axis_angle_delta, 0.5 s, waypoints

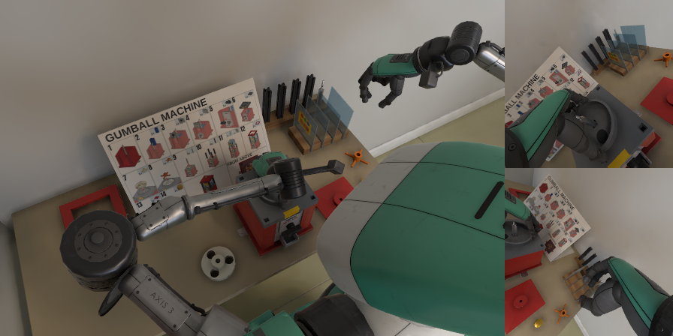R 432 -303 318, 1 2 -100, 91 42 1, 23, tips 15 28 124, 24 66 126, 6 65 125, -10 40 66, -21 39 60. L 414 -27 185, 0 -1 -100, -96 29 -1, 96, tips 14 12 123, 21 -103 125, 4 -99 125, -13 -94 121, -28 -95 107. Base. Camera 58 255 925, 48 -29 -83, -50 -86 1

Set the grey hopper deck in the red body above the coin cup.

right position: 0.2 0.0 -0.2; gripper: 4.7; thumb: 0.0 -1.2 0.0; index: 0.0 1.3 0.0; middle: 0.0 1.3 0.0; ring: 0.0 0.0 0.0; little: 0.0 0.0 0.0
left position: 0.0 0.0 -0.1; rotation: 0.75 0.66 -0.01 0.4; thumb: 0.0 0.1 -0.1; index: 0.0 -0.1 0.0; middle: 0.0 -0.1 0.0; ring: 0.0 -0.2 0.0; little: 0.0 0.0 0.0
base: 0.0 0.0 0.0
